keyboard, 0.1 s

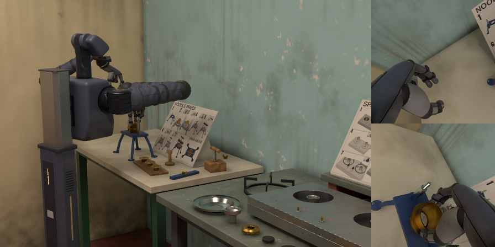R -274 553 2858, 0 100 0, 33 0 95, 51, tips 15 12 124, 24 78 125, 6 78 126, -10 43 56, -22 41 51. L -392 388 3051, 0 100 0, -79 0 -62, 36, tips 15 -22 124, 24 -72 126, 6 -73 125, -10 -40 66, -21 -39 59. Base. Camera 1482, 0 19 98, 100 1 0

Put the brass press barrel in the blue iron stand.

R> f2 x15 L> x5 thumb 0 -2 0 index 0 1 0
